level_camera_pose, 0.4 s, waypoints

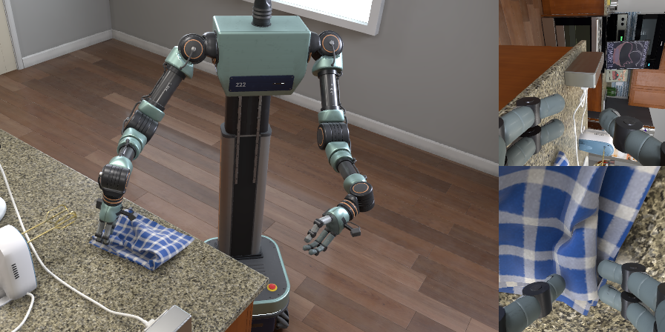R -385 1110 1207, -20 98 3, -19 -1 -98, 27, tips 0 -23 146, 12 21 147, -12 21 147. L 225 985 1068, -71 24 -66, -20 -97 -14, 28, tips 0 23 145, 12 -22 146, -12 -22 146. Camera 2061, 3 56 83, 100 -6 0
R404778552480598503481499402027t500500500i500500500m500500500 L556746517429524434480403486028t500500500i500500500m500500500

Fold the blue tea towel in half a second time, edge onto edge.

R404779552480598504481500402026t500500499i500499500m500499500 Li500499500m500499500
